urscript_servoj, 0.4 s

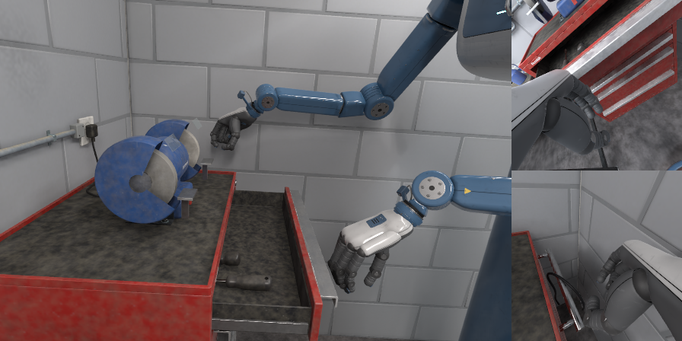R joints 15 31 -14 84 10 -55 73, 816 -451 1031, 31 28 -91, 67 -74 -1, 17, tips 24 40 155, 24 94 156, 9 62 106, -14 57 94, -30 56 84. L joints -22 14 -29 107 -24 -51 43, 408 102 855, 0 0 -100, -100 -1 0, 40, tips 21 -36 177, 30 -97 178, 6 -97 178, -18 -98 173, -39 -101 155. Torso joints 738. Camera 684 769 1315, -1 -96 -28, -100 0 6
servoj([0.2673, 0.5457, -0.2498, 1.4738, 0.1802, -0.9663, 1.2671]) # right
rq_move(224) # right
set_thumb([0.024, 0.040, 0.155]) # right
set_index([0.024, 0.094, 0.156]) # right
set_middle([0.009, 0.062, 0.106]) # right
set_ring([-0.014, 0.057, 0.094]) # right
set_little([-0.030, 0.056, 0.084]) # right
servoj([-0.3919, 0.2357, -0.5100, 1.8758, -0.4229, -0.8986, 0.7448]) # left
rq_move(180) # left
set_thumb([0.021, -0.036, 0.177]) # left
set_index([0.030, -0.097, 0.178]) # left
set_middle([0.006, -0.097, 0.178]) # left
set_ring([-0.018, -0.098, 0.173]) # left
set_little([-0.039, -0.101, 0.155]) # left
set_torso([0.738])

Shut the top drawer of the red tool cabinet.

servoj([0.2690, 0.5447, -0.2506, 1.4710, 0.1805, -0.9656, 1.2663]) # right
set_thumb([0.024, 0.039, 0.155]) # right
set_index([0.024, 0.093, 0.156]) # right
set_middle([0.009, 0.063, 0.105]) # right
set_ring([-0.014, 0.058, 0.094]) # right
set_little([-0.030, 0.056, 0.085]) # right
servoj([-0.2840, 0.2180, -0.5003, 1.8160, -0.3503, -0.9293, 0.6977]) # left
